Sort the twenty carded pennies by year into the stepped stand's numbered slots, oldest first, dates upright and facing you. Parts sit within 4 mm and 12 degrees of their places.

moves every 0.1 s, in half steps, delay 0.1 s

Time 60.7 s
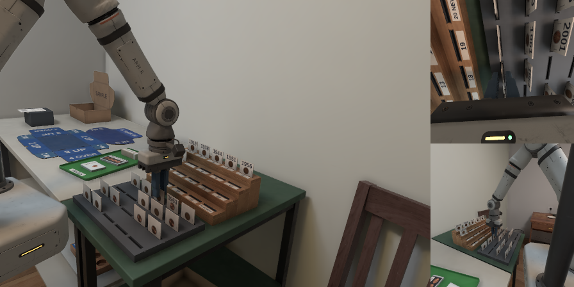C516 R468594438500600500428500431008e419464403

R500500500500500500497
hold
R502500500500500500497
R502492500
R500480500
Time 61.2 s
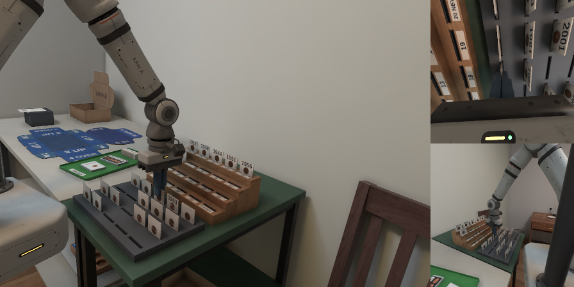C516 R468594438500600500428500431000e419463403

R501456504500492500500
R504436509500480500500
R509428520500454500500
R514432532500426500500
R519454543500404502500
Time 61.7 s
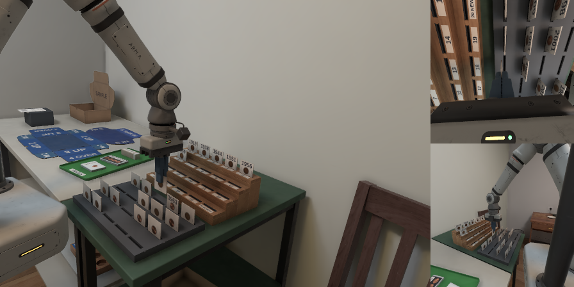C516 R469581441500600500445500417000e413459399

R525474550500396502500
R525492551500392502500
R525498551500390500500
R523500552500388500500
R523500552500390500500
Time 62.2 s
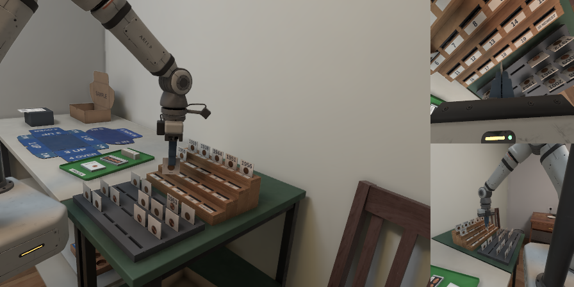C516 R475576454500600500534500406000e417464406

R525500551500390500500
R525500551500390500500
R525500551500390502500
R525500551500390502500
R525500550502390500500
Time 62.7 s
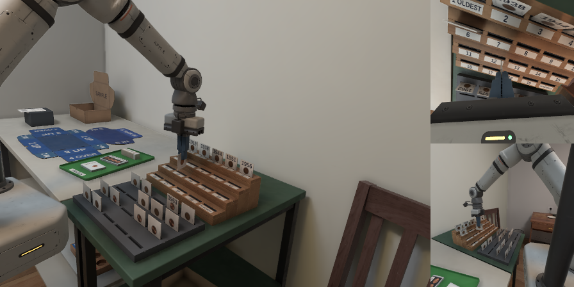C516 R481576467500600499597500475000e422470414

R523500550502390500500
R520500547500396500500
R518500541500410500500
R513498528500438500500
R507498513500464500500
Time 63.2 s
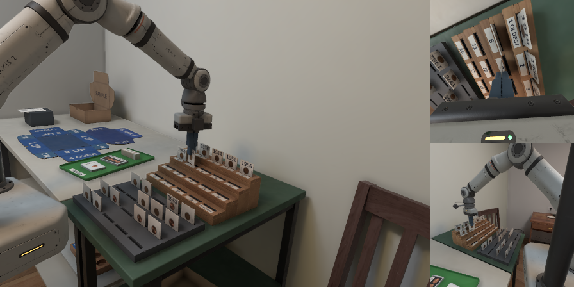C516 R487576478500600500581500558000e426477420

R503500505500484500500
R500500502
hold
hold
hold
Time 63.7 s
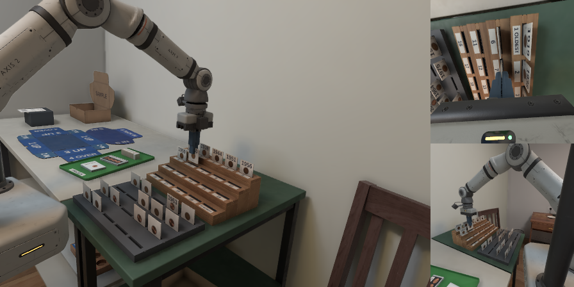C516 R487576479500600499575500567000e426478421

R502504500
R502510500
R500516500
R500518500
R500516498
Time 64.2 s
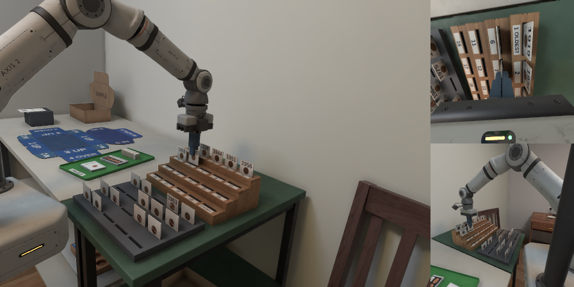C516 R487578479500600500575500566000e427479421

R500512498
R500508500
R500506500
hold
hold
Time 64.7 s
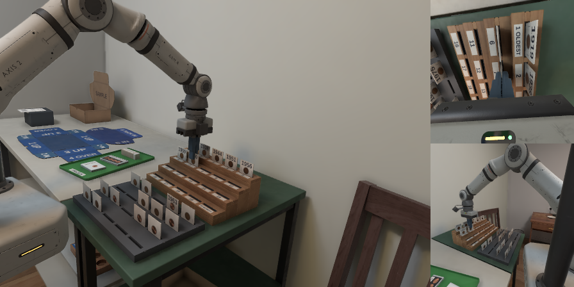C516 R487580479500600500575500566000e427479422

hold
R500502500500500500517
hold
hold
hold
hold
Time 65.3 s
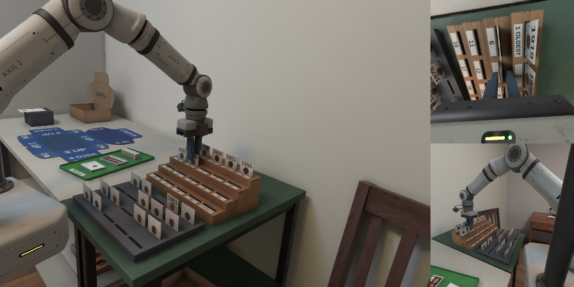C516 R487581479500600500575500566017e427479422

hold
hold
R500494500
R500486500
R500476500
R499472496
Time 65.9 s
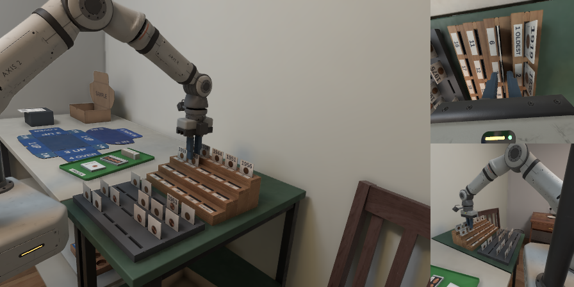C516 R487579479500600500575500566017e427478421

R495472489
R489478466
R480486437500498500500
R473498408
R468510388500498500500
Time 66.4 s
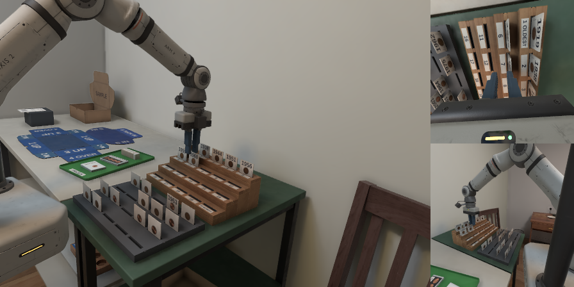C516 R485574470500600500574500567017e422470413

R464522379
R463530375500498500500
R463534377
R463534377498498500500
R465532383499498502500
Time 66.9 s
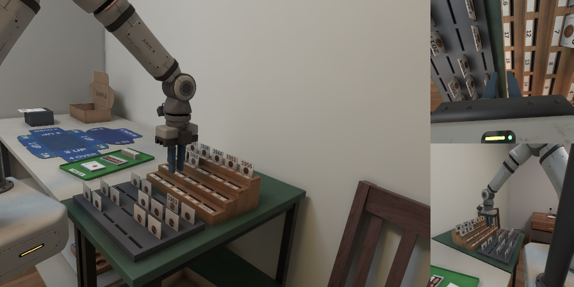C516 R476580440501600501573499568017e416460398

R468530395
R476524421500498500500
R484516452
R493506479
hold
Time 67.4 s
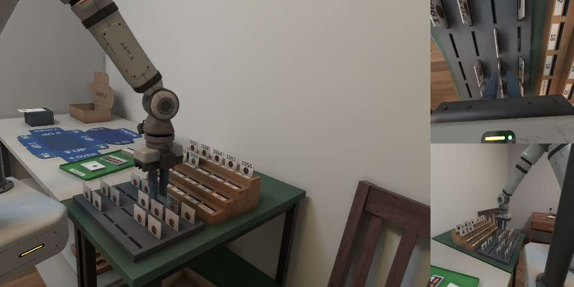C516 R469586419500600501572499569017e414457390

hold
R500500500
hold
R500506500
R500514500
R500524500
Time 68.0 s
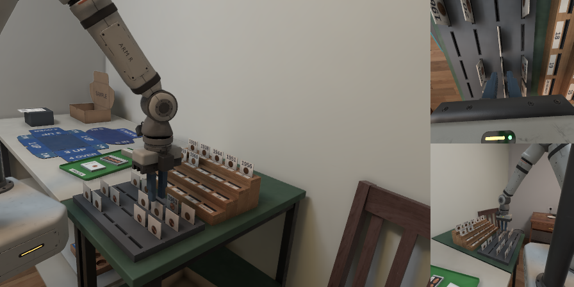C516 R469588419500600500572500569017e415458391

R500530502
R500530500
R500524500
R500512500500500500495
R500504500
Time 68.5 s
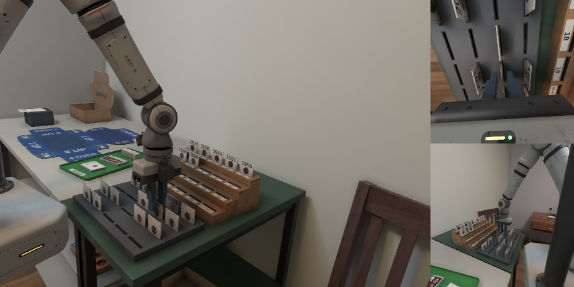C516 R469594419500600500572500569016e419460393

hold
R500500500500500500496
hold
R500500500500500500497
hold
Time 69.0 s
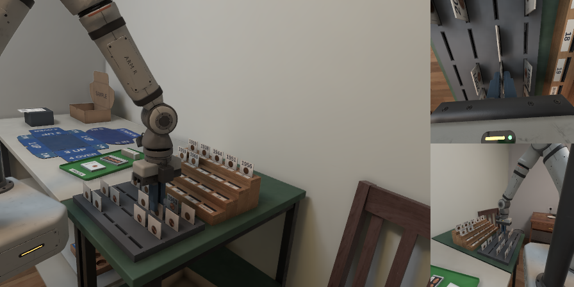C516 R469594419500600500572500569001e419461393

hold
R500496500
R500488500
R500468502500504500500
R501446506500512500500
R508430517500534500500
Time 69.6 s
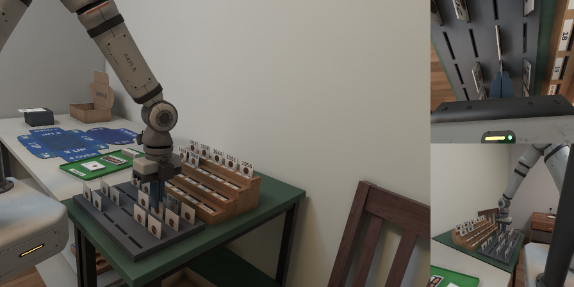C516 R470590419500600500574500568001e415458391

R518428531500562500500
R528442545498588500500
R534464553498602500500
R537484559500610500500
R538494561500614498500
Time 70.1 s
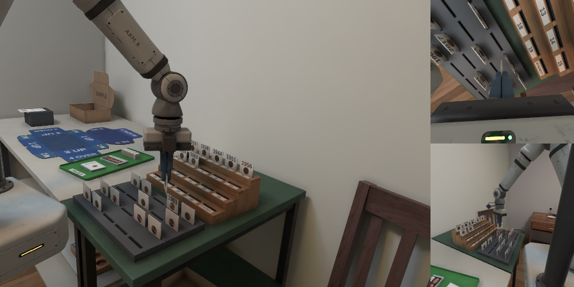C516 R475576429500600500600500508001e414458394

R536498561500614498500
R536500561500612498500
R538500561502612500500
R537500559502614500500
R535500559500614498500
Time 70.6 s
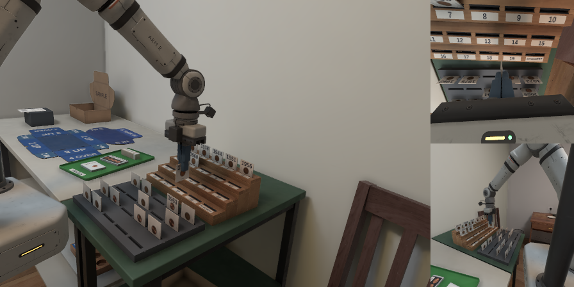C516 R485576445500600500561500421001e421465402

R535500559500614498500
R536500561500612498500
R538500561502612500500
R535500557502608500500
R531500550500602498500
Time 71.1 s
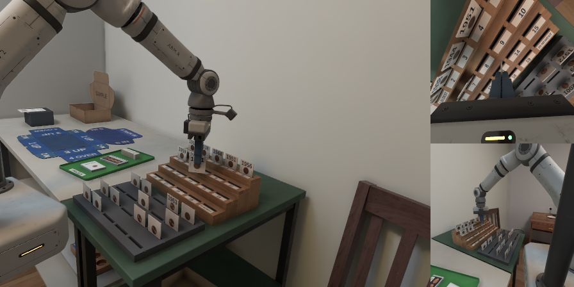C516 R494576460500600500467500406001e429474411

R522500540500580498500
R515500525501552498500
R506498509502526500500
R502498501
hold
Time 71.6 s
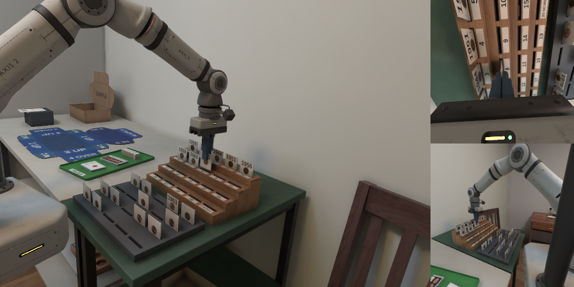C516 R498576467500600500425500434001e431478415

hold
hold
R500504500
R500510502
R500516502
R500518500
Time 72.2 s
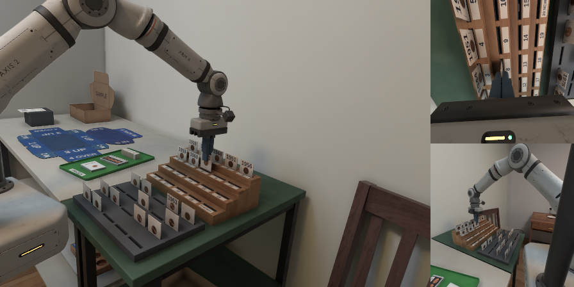C516 R499578467500600500425500434001e432478415

R500516498
R500512500
R500508500
R500506500
hold
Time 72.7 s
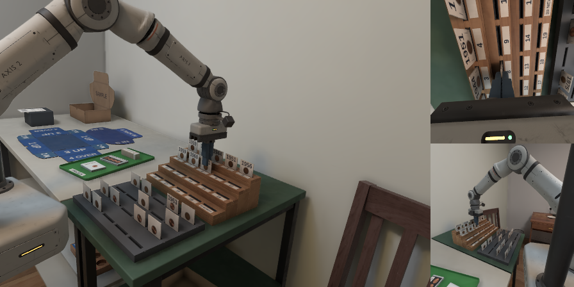C516 R498581467500600500425500434001e433479416

hold
R500502500500500500517
hold
hold
hold
hold
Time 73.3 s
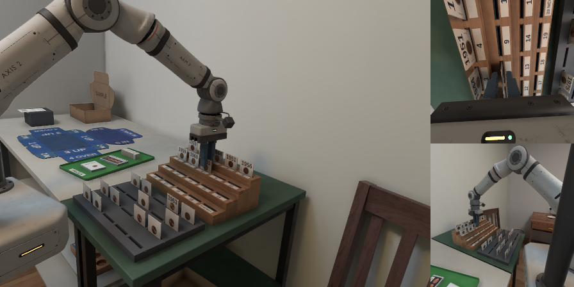C516 R499581467500600500425500434018e433479416

hold
R500494500
R500488500
R500476500
R500464500
R487464499
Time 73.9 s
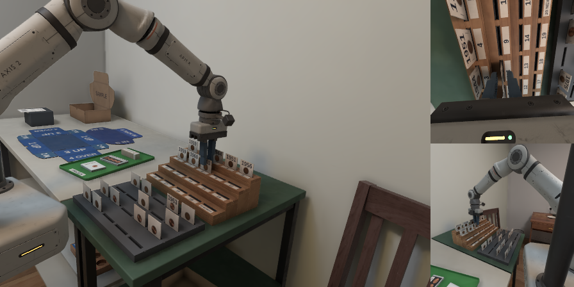C516 R499578467500600500425500434018e432478415

R468476496
R438490493500498500500
R411496489
R391500486500498500500
R385502485498498500500
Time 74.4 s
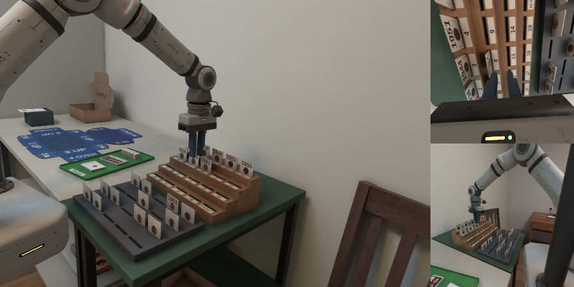C516 R485574465500600500426500433018e420468411

R383514486
R381532486500498500500
R387548485
R400556486500498502500
R423548490
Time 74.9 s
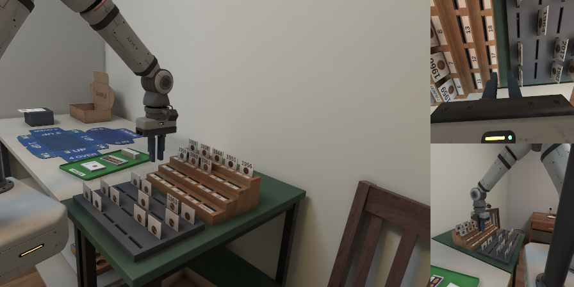C516 R455581462501600500427501432018e407461409

R453532495
R479514497500498500500
hold
hold
hold
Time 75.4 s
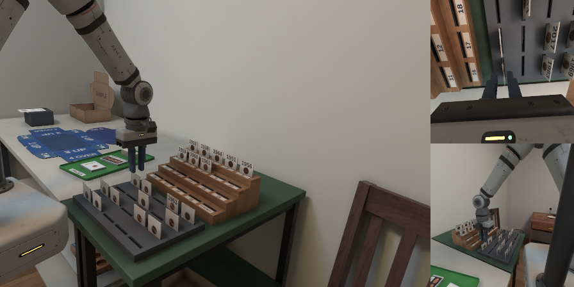C516 R446587461500600500428500431018e406461410

R498510500
R494520501
R494530501
R498532500
R500528500
R500518500500500500495
